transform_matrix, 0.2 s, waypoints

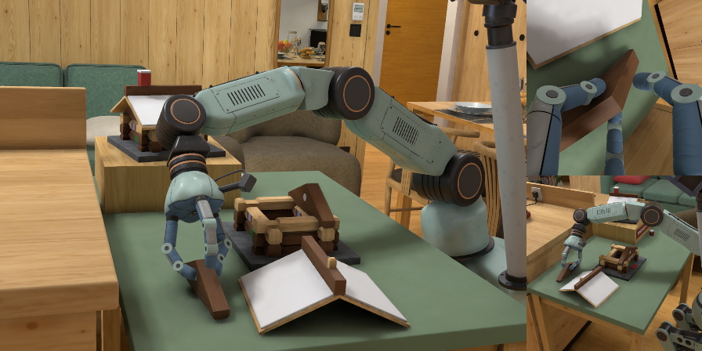R 545 457 47, -16 66 -73, 75 57 34, 33, tips 0 -20 146, 28 16 147, -18 11 146. Base. Camera 586 1374 426, -13 -96 -25, -99 12 6
matrix: -0.644 0.747 -0.165 0.545 0.491 0.569 0.659 0.457 0.586 0.344 -0.733 0.047; gripper: 0.033; thumb: 0.000 -0.020 0.146; index: 0.028 0.016 0.147; middle: -0.018 0.011 0.146
base: 0.000 0.000 0.000

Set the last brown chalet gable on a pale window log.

matrix: -0.639 0.750 -0.171 0.541 0.491 0.569 0.660 0.449 0.592 0.339 -0.731 0.087; gripper: 0.019; thumb: 0.000 -0.014 0.143; middle: -0.013 0.004 0.143
